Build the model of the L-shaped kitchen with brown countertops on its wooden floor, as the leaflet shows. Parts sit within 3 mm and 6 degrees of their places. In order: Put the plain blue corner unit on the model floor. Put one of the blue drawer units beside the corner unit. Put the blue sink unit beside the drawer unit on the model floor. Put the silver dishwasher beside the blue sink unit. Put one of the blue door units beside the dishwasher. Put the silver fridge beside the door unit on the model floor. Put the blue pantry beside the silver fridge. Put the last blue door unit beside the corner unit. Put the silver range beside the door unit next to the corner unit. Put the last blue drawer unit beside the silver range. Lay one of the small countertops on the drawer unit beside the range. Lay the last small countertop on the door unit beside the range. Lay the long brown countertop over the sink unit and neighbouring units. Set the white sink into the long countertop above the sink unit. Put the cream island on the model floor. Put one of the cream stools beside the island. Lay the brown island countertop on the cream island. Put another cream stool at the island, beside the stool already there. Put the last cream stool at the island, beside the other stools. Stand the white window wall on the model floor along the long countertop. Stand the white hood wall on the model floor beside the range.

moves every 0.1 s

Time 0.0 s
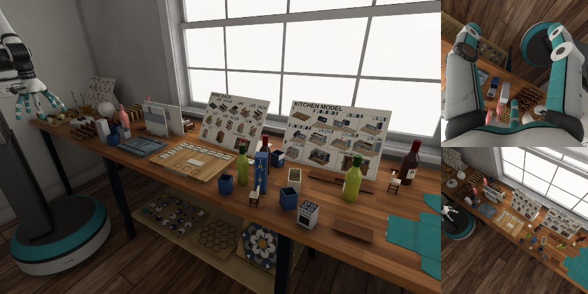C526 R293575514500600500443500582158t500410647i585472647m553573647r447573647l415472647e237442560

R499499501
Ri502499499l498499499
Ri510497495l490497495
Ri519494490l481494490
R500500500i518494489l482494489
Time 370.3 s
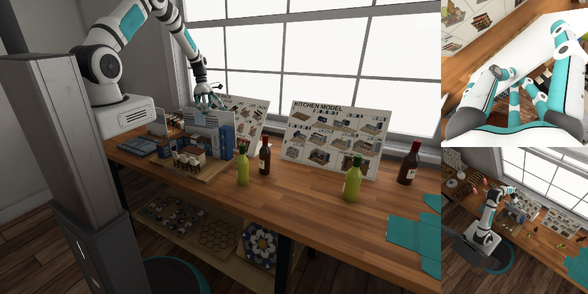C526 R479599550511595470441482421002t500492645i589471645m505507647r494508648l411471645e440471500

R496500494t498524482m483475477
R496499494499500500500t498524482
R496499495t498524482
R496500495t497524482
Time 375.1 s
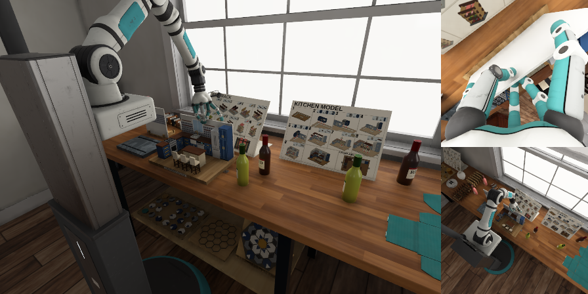C526 R477608542509597479442488420002t500492645i589471645m505508647r494508648l411471645e441469497

Rt496524482
Rt496524482
R500500499t497522484m485476478r511490491
Rt498511493m492488491r505495496
Rt500499500m500499500r499500500
Rm500500499
Rm500500499r500500499
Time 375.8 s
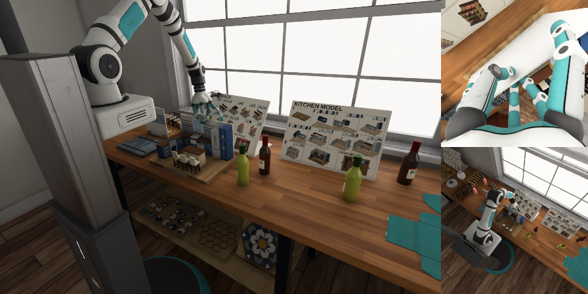C526 R477608543509597479442488420006t500490646i589471645m506509647r492509648l411471645e441469497

Rt500500499m500500499r500501499
Rt500499499i502499499m501501499r500502499l498499499
Rt500496500m502503500r499503500
R501499498t500496500m503503500
Ri505499498r499502500l496499498
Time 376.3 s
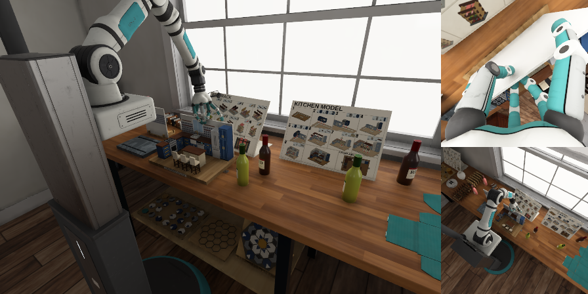C526 R477608542509597479442488420012t500486645i590470644m508512647r491512648l409470644e441469498

Rt500499501i511497494m501501500r499501499l487496492
Ri513496492r500500499l487496492
R500498499i513496491l487496491
R500496499i510497492l489497492
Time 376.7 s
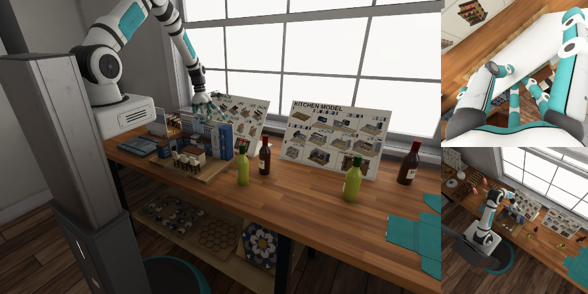C526 R477608542509597479442488420014t500485646i603467637m509513647r491512647l396466636e441469497

R500494499i508497494l492497493
R500491498i505498496
R500487498t500499500i503499497
R500484499t500497500m502502500r499502500
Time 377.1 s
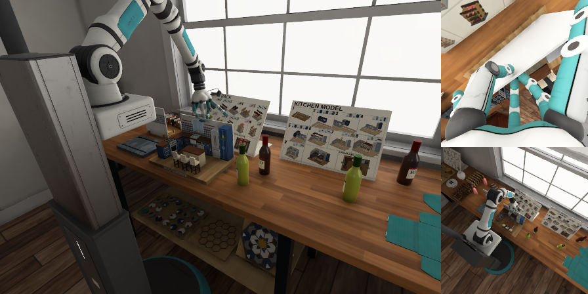C526 R477605542509597479442488420014t500485646i611464630m509513647r491512647l388463630e441467496

R500482499t500499500m501500500r500501500l499500499
R500481499t500497500m502503500r498503500
R500481498t500495500m502504500r497504500
R500483498t500496500
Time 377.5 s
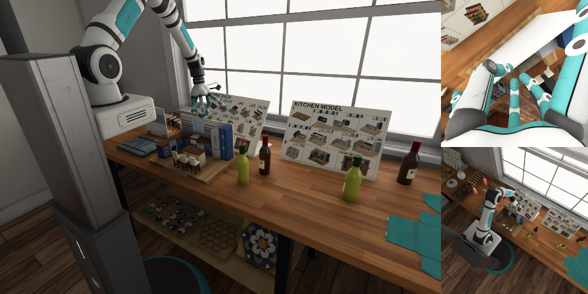C526 R477597542509597479442488420021t500481646i612464629m511515647r489515647l388463629e439462493

R501487499
R501491499
hold
R500498498
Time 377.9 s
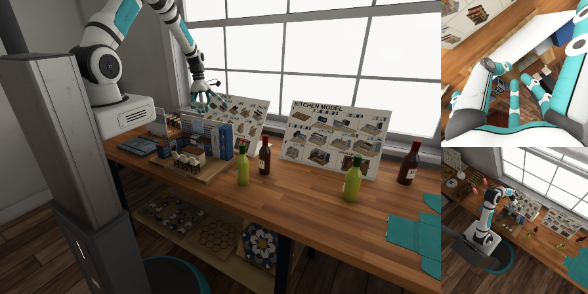C526 R477593543509597479442488420026t500479646i612464629m512517647r488517647l387463629e438460491

hold
hold
R495499503t500499500m501500500
R489499508
R484499511501500501500
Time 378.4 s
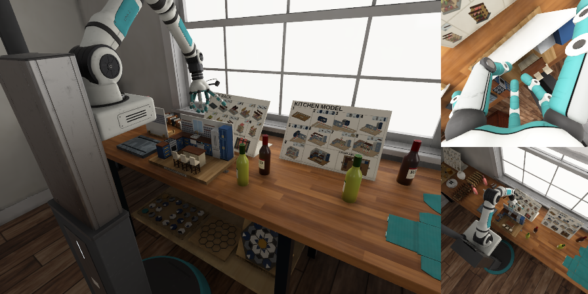C526 R474593544509597479442488420026t500479646i612464629m513517647r488517647l387463629e437461492

R482500512
R478500516501500501500
R472499521501500501500
R464499528502500502500
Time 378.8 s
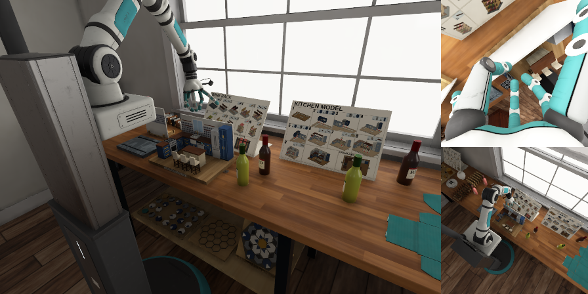C526 R465593552508598480442488419027t500478646i612464629m513517647r488517647l387463629e433462495

R458499532502501503500
R454499535502501503500
R453499536502500503500
R452500536502500504500
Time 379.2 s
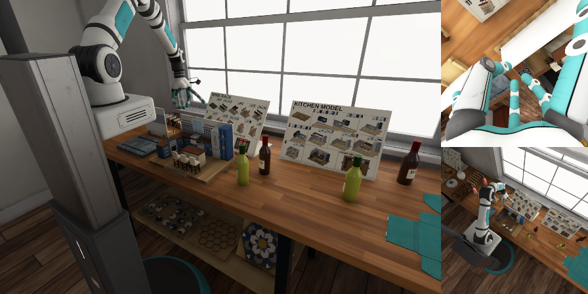C526 R445594568504598482442488420027t500478646i612464629m513517647r488517647l387463629e425467502

R453499536503501504500
R453499536503501503500
R453499536503500503500
R452500536503500504500
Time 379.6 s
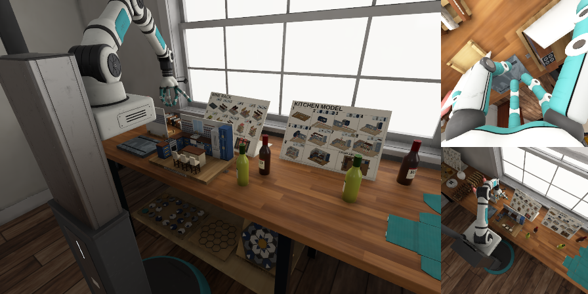C526 R425594584500599485442488420027t500478646i612464629m513517647r488517647l387463629e416475509

R453500536503501504500
R454499535502501503500
R455499534502500503500
R459499531502500503500
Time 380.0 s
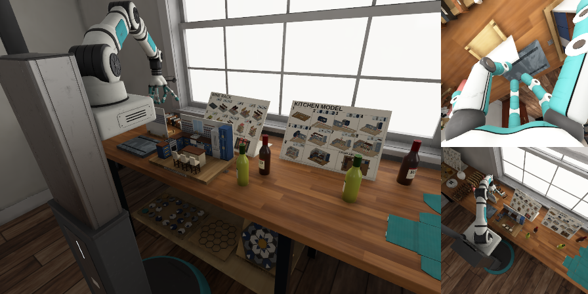C526 R405594601495599488442487420027t500478646i612464629m513517647r488517647l387463629e408487516

R465499527502500502500
R473499520
R479499514501501501500
R488499508501501501500
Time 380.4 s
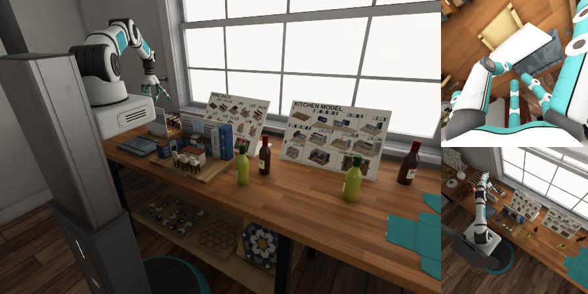C526 R392594611494599489442487420027t500478646i612464629m513517647r488517647l387463629e403501520

hold
R500499499
hold
hold
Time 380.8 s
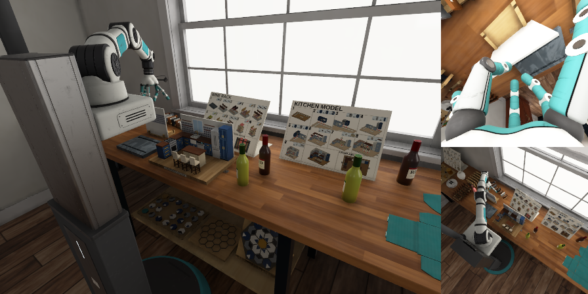C526 R391594612493599490441488420027t500478646i612464629m513517647r488517647l387463629e402502520

R500509497
R500519497501499501500
R500524497
R500523498501500500500t500501500i501500500m499498500r501498500
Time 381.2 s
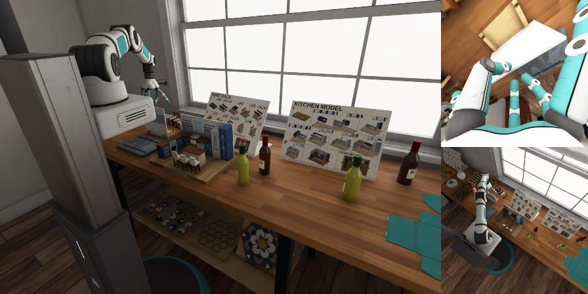C526 R391601612492599490442488419027t500478646i612464629m513517647r488517647l387463629e402506521

R500519498t500505500m497496500r503495500
R500512498
R500505498t500505500m496496500r504495500
Rt500505500m496496499r504495499
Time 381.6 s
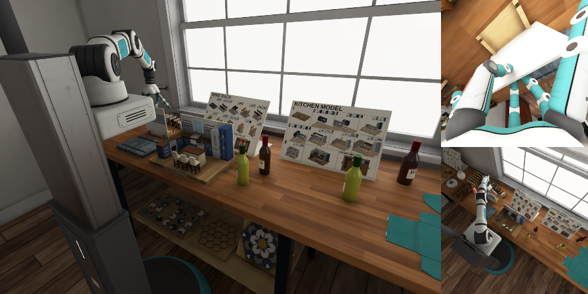C526 R390607612493599490442488419017t500483646i613463629m510513647r491513647l387463629e402509521

Rt500505500m496495499r504495499
R501499498t500505500m497495500r504495500
Rt500505500r503496500
Rt500502500m496496500r502497500
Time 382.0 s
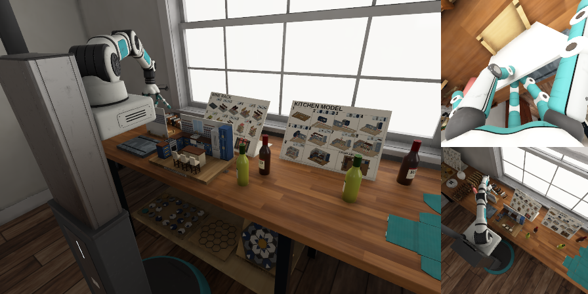C526 R391607612493599491442488419006t500489647i613464629m507509648r494508648l387463629e402510521

Rt500499500m495494502r501500499
Rt500510494i498500501m493492494r507491493l502501502
Rt500520487i496501504m488485485r512484487l504501504
R500499498t500527481i494502505m485480478r516479482l506502505
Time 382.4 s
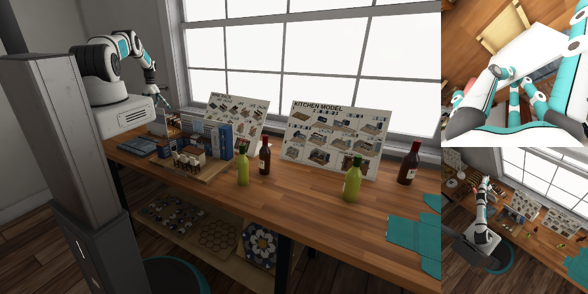C526 R391608612493599491442488419003t500490646i611464631m506507649r494507647l389464631e402510522

R500497498t500525482i494502505m485481481l506502505
R500491498i494502505l506502505
R500485498i494502505l506502505
R500482498i494502504m486481483r515479482l506502504
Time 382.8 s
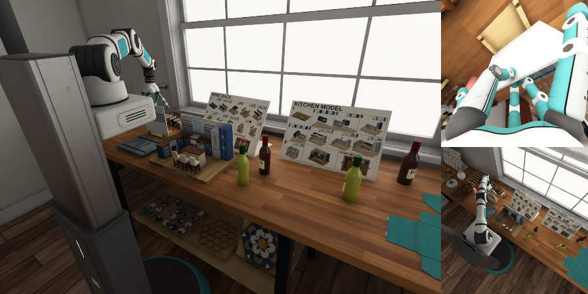C526 R390605612493599491442488419002t500491646i604466637m506507647r495507647l396466637e402507521

R500481497i494502504l506502504
R501479497500501500500i494502504l506502504
R502476496499505500500i493502504l507502504
R504474493498518498500
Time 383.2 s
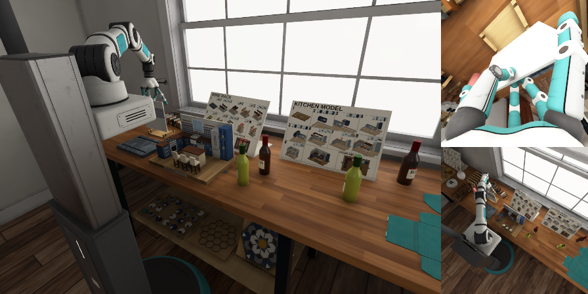C526 R391597611493599490439488421002t500491646i596469642m506507647r495507647l404469642e403501520

R506474489497531495500m486482484r515478482l505502502
R508477485497539494500i497501501l504502502
R510482481497542494500
R511487480497543494500t500524482i497501501r516478481l503501501
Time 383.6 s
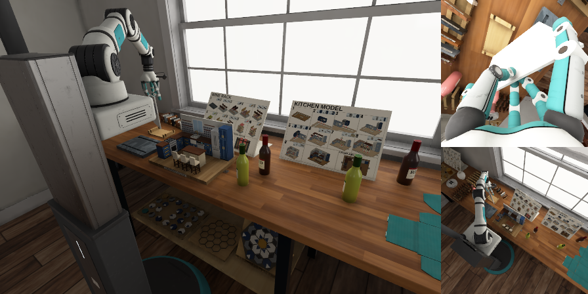C526 R394588606495599490407491464002t500491646i591470644m506507648r495507647l409471644e404489516

R511491479497544494500
R511494480497544494500
R511495480497543493500
R511495481498543493500m486483485r516478480
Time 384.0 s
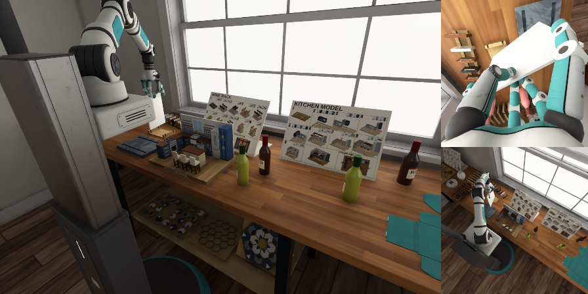C526 R399585598497599488404500528002t500491646i590471645m506507648r495507647l412472645e405479512

R511495481498543493500
R510496481498543493500
R510496482498543493500
R510495483499543493500
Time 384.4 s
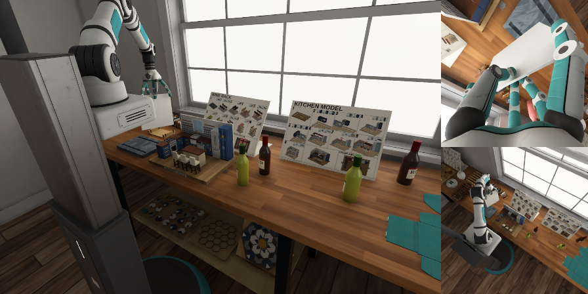C526 R403584590499599487440510580002t500491646i590471645m506507648r495507647l412472645e406473508

R510496482499544493500t501524482m487484486r516477480
R509496482499544492500
R509496482500543492500
R510496482500543492500
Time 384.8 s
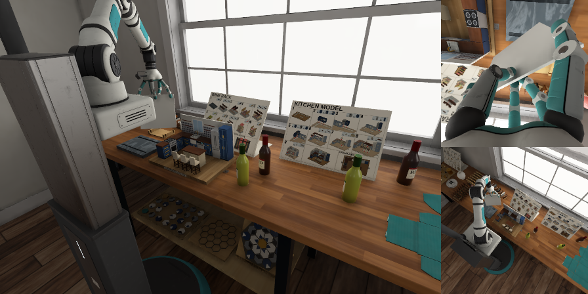C526 R407583583502599486502514599002t500491646i590471645m506507648r495507647l412472645e408467504

R511495482500543492500
R510496482500543492500
R510496482501543492500t501525482m487485487r516477479
R510496481501543492500
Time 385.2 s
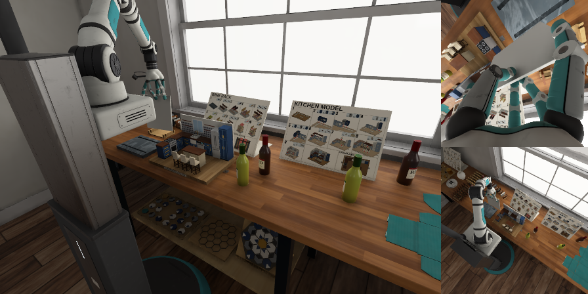C526 R411582576504599485562509578002t500492646i590471645m506507648r495507647l412472645e409463500

R510495481501543492500
R511495481502543491500
R511496480502543491500t501524481r517476478
R512497479502543491500
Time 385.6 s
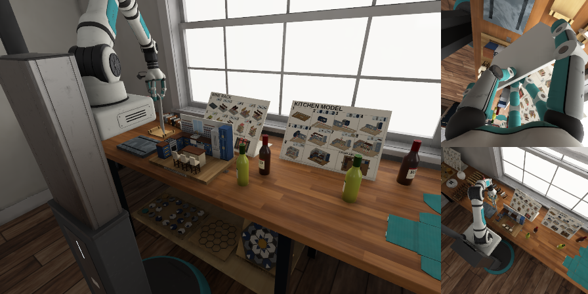C526 R416581568506598484597498525002t500492646i590471645m506508648r495507647l412472645e410458496

R512500478502543491500
R512507479503543491500
R511515480503541491500t501524482m488485488
R508524485502532493500t501524482
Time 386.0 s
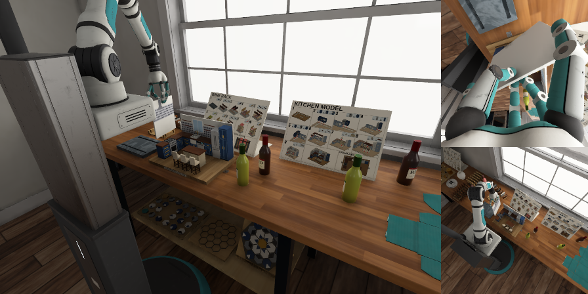C526 R421584560509598483592485463002t500492646i590471645m506508648r495507647l412472645e412455493

R505531491502522495500t501524482m488486488r517475477
R502532495501512497500t501524482
R501526497t501524482
R500514498t501524482
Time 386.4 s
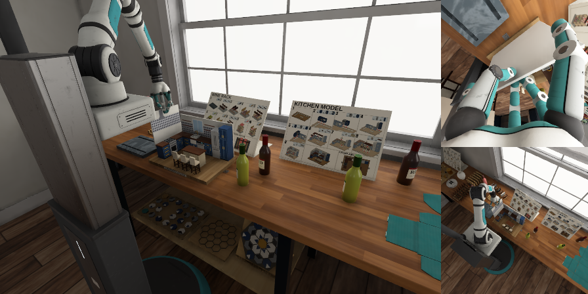C526 R422597557510598482581481444002t500492646i590471645m507508648r495507647l412472645e412461499

R500505498t502524481
Rt502524481
Rt502524481r517475476
Rt502524482m488487489
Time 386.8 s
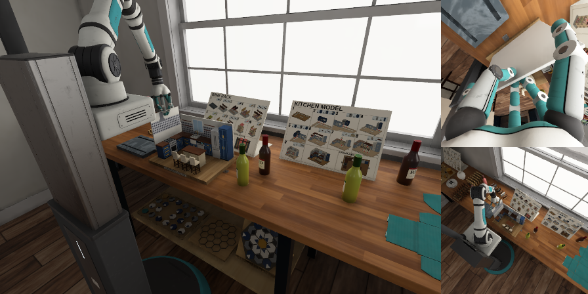C526 R422599557510598482581481444002t500492645i590471645m507508648r495507647l412472645e412462500

Rt502524482
Rt502524482
R502499497500501501500t502524482
R504500496t502524481
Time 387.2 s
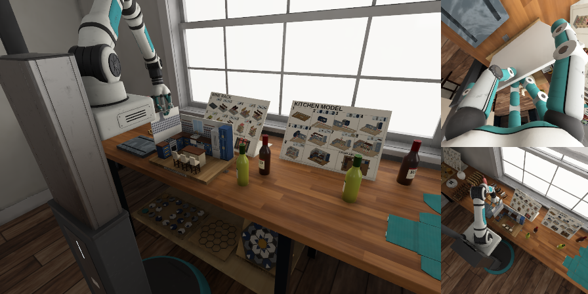C526 R422599557509598482581482444002t500492645i590471645m507508648r496507647l412472645e413462500

R505500495500500501500t502524481r517474475
R505500495500500502500t502524481
R505500496t502524481
R505501496499501501500t502524482m488488490
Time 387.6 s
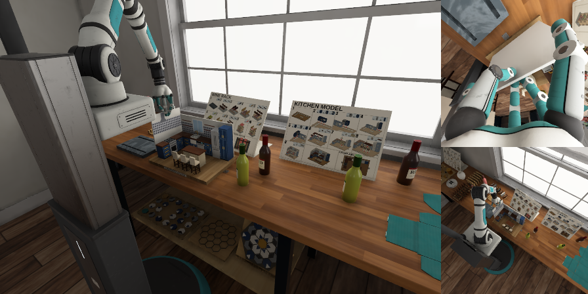C526 R424600556507598482581484444002t500492645i590471645m507508648r496507647l412472645e414462499

R504501495t502524482r518474475
R504501495t502524482
R504501496t502523483m485480481r515476479
R504502496t502523483
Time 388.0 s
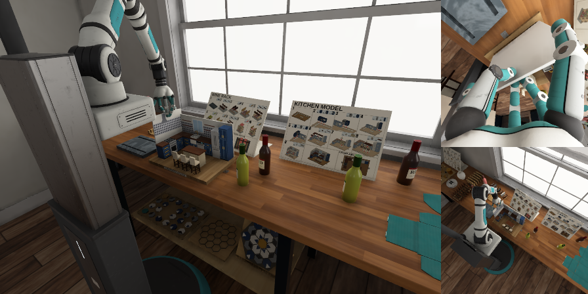C526 R426601554507598481581483443002t500492645i590471645m506508648r495507647l412472645e415462500

R504503496t502524482m484482483r516475477
R503503496t502524482m485482484
R500502495t502524482
R498501494t502524483
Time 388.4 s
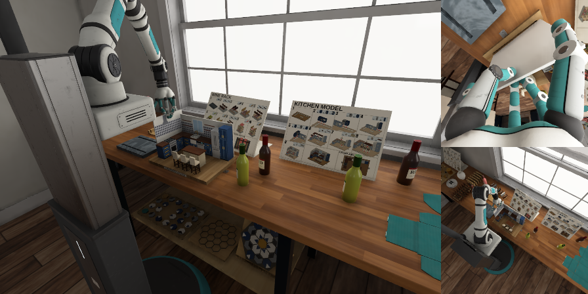C526 R427602553507598481581483443002t500492646i590471645m506507647r495507647l412472645e416462500

R497501494t502524483
R497501495t502524483r516474477
R497501495t502524482
R496501495t502524482
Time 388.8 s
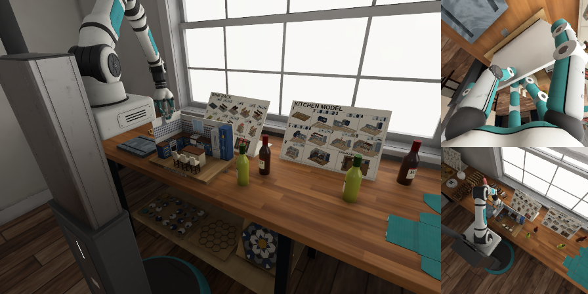C526 R425603551507598481581483443002t500491646i590471645m506507647r495507647l412472645e415462500

R496501496t502524482
R495500497t502524482
R494499498t502524483
R494499499t502524483
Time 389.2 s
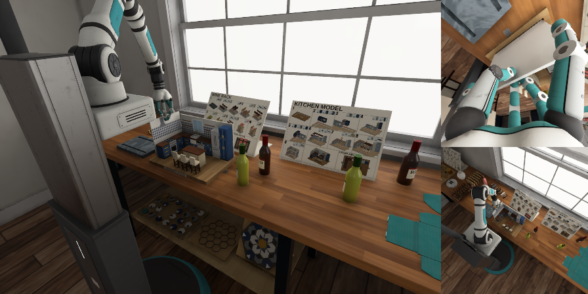C526 R423604551507598481581483443002t500491646i590471645m506507647r495507647l412472645e414462500

R495499499t502524483
R495499499t502524482r515474477
R495499499t502524482
R494499499t502524482
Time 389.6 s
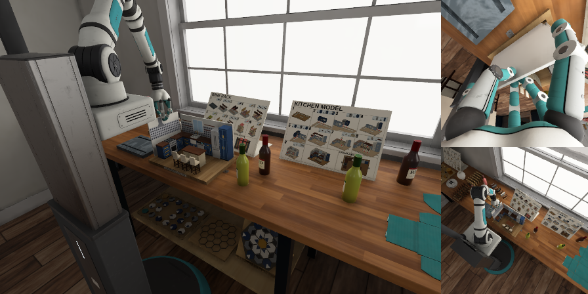C526 R421604551507598481581483443002t500491646i590471645m506507647r495506647l412472645e413462500

R497499498500500501500t502524482
R501499497t502524482
R505499496501500502500t502524482
R506499497t502524482
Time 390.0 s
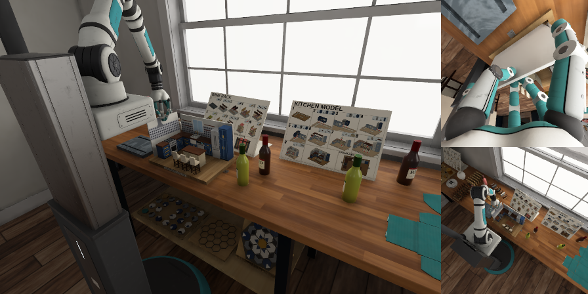C526 R421604550505598481581485443002t500491646i590471645m506507647r495506647l412472645e413462500

R506499497501500501500t502524482
R506499497501501501500t502524482
R506499497t502524482r516474476
R506499499501500501500t502524482
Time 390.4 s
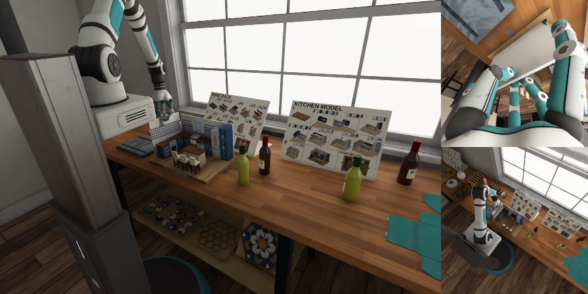C526 R423604550504598482581487442001t500491646i590471645m506507647r495506647l412472645e415461499

R506499500t502524482m485483484
R506499501501500500500t502524482r515474476
R505499501501500500500t502524482
R505499502501500500500t502524482
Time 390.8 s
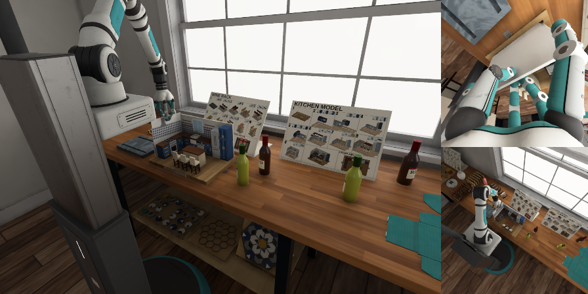C526 R425605551503599483581488443001t500491646i590471645m506507647r495506646l412472645e416462499

R505499502t502524482
R504499502501500499500t502524482m486483484
R501500499503500499500t502524482
R499501496504500498500t502524482
